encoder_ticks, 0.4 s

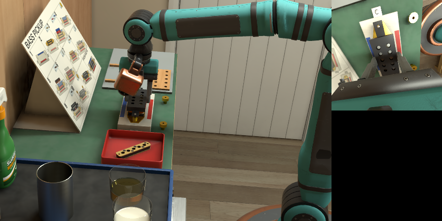R joints 8 -4 106 0 78 -100, 607 -72 56, 0 0 -100, -100 -5 0, 54. Camera 448 1371 858, 4 -86 -50, -99 -9 7
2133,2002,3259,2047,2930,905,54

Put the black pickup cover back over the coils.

2133,2004,3268,2047,2920,906,41
